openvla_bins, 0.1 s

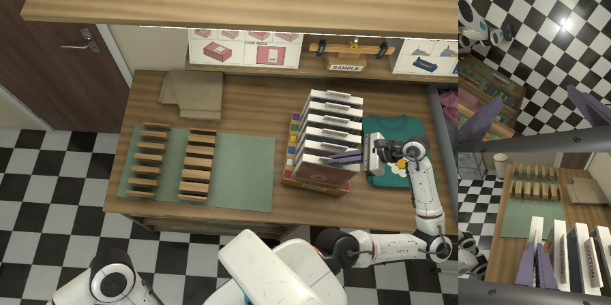R 357 27 1034, -67 15 73, 21 -90 38, 5. L -457 521 783, 1 30 95, -79 59 -18, 128. Base. Camera 1253, -1 -39 -92

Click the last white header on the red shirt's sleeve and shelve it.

128 128 129 128 128 128 43 128 128 128 128 128 128 255 128 128 128
